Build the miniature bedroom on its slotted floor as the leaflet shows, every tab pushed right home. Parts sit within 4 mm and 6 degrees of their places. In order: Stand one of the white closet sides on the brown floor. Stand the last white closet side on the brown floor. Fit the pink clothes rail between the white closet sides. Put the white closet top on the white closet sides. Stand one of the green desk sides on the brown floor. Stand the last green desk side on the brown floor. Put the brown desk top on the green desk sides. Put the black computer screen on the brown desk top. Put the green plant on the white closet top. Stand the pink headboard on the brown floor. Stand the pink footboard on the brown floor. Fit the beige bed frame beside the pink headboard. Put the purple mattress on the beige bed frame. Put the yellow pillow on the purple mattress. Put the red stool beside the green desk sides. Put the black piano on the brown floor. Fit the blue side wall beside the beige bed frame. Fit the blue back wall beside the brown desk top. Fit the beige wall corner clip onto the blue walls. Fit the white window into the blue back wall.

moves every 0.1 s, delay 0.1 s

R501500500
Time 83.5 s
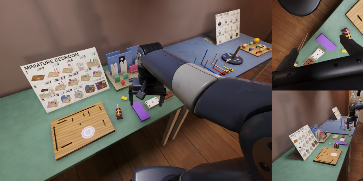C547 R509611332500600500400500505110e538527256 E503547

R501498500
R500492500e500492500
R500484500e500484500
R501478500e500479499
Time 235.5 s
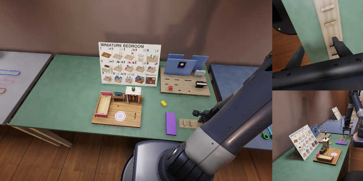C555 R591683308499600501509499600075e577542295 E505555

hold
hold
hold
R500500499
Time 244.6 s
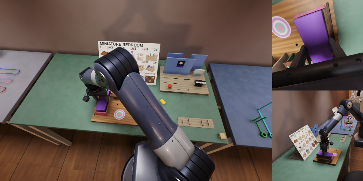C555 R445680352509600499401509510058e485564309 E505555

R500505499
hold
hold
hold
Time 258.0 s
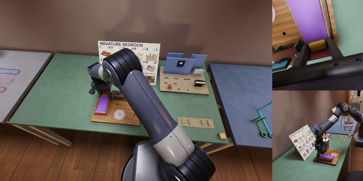C555 R446683365500600499401500510050e488570316 E505555

R501498499
R501496499
R501490499
R501481500
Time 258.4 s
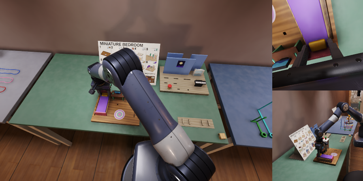C555 R446681365500600499401500510050e489568315 E505555

R504472502
R509466506
R519466512501500500500
R530470519502500500500
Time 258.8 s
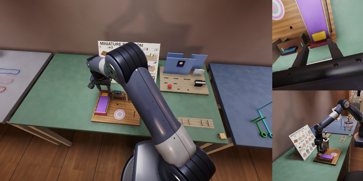C555 R450668368500600500400500510050e494561313 E505555

R541478524503500500500
R550486526504500500500
R555492525504500499500
R557497523504500499500
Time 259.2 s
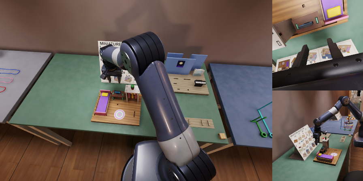C555 R470661380500600505400500510050e506555315 E505555

R558501521504500499500
R559505518504500500500
R560507515504500500500
R559509511504500499500
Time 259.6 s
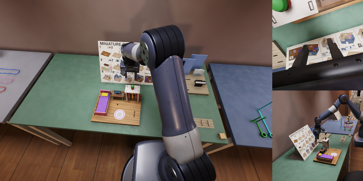C555 R496663388500599510400499510050e518552318 E505555

R560511507504500499500
R560512504504500499500
R560513501505500499500
R559514497505500499500
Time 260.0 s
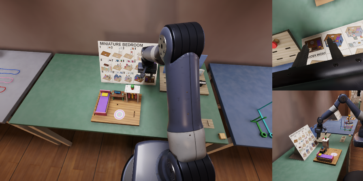C555 R522669391501599517400500510050e530551320 E505555

R558515493504500500500
R557515490504500500500
R553514489504501499500
R546512489503501499500
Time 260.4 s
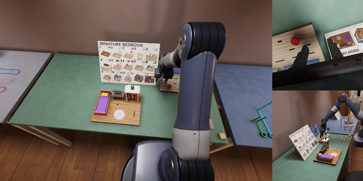C555 R547676387501597523400499510050e543552321 E505555

R536510492502500499500
R525507497502500499500
R514503501
R506501501
